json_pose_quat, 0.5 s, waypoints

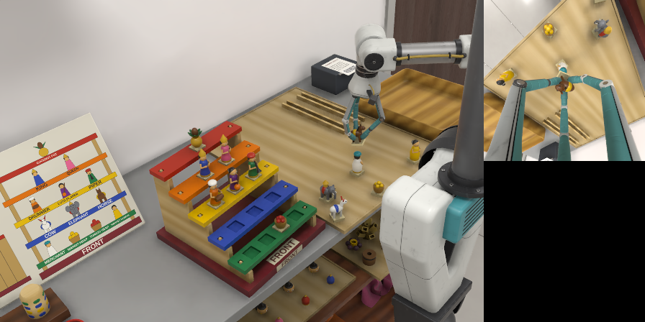R 476 -435 145, 10 0 -99, 94 34 10, 16, tips 0 -14 198, 13 7 199, -13 7 199. Base. Camera -304 687 1028, 62 -54 -57, -70 -71 -9
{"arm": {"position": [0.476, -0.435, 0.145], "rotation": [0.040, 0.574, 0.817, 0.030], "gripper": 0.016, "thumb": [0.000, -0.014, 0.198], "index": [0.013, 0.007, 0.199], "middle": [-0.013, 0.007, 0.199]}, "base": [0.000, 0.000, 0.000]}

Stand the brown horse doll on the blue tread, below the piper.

{"arm": {"position": [0.494, -0.214, 0.169], "rotation": [0.081, 0.645, 0.756, 0.082], "gripper": 0.001, "thumb": [0.000, -0.012, 0.198], "index": [0.003, 0.006, 0.196], "middle": [-0.004, 0.005, 0.196]}}
